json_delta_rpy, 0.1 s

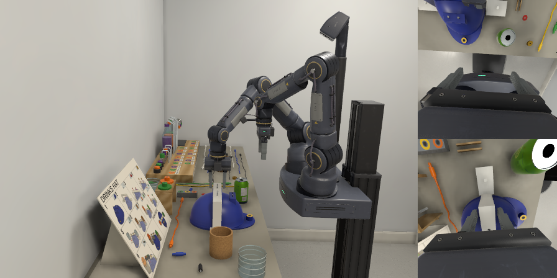R 464 81 123, -1 0 -100, -100 -2 1, 46. L 276 42 260, 0 0 -100, 0 -100 0, 110. Base. Camera 439 1536 648, 4 -98 -22, -100 -5 2

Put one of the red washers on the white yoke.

{"right": {"position": {"x": 1.0, "y": 0.3, "z": 12.0}}}
